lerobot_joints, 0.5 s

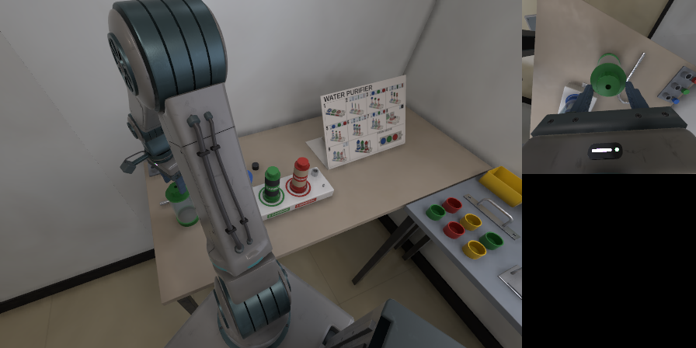R joints 25 19 11 120 -6 42 79, 457 -112 1038, -1 0 -100, 100 0 -1, 60. Torso joints 600. Base. Head -52 49. Camera -29 89 1609, 40 -52 -75, -79 -61 0
{"j1.pos": 24.8, "j2.pos": 18.6, "j3.pos": 10.6, "j4.pos": 120.5, "j5.pos": -5.6, "j6.pos": 41.8, "j7.pos": 79.4, "grip.pos": 55, "t1.pos": 600.4, "forward.pos": 0.0, "left.pos": 0.0, "turn_left.pos": 0.0, "pan.pos": -52.1, "tilt.pos": 49.0}

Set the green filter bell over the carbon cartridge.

{"j1.pos": 24.2, "j2.pos": 20.4, "j3.pos": 10.1, "j4.pos": 121.6, "j5.pos": -6.2, "j6.pos": 38.8, "j7.pos": 80.0, "grip.pos": 55, "t1.pos": 600.4, "forward.pos": 0.0, "left.pos": 0.0, "turn_left.pos": 0.0, "pan.pos": -52.0, "tilt.pos": 49.0}
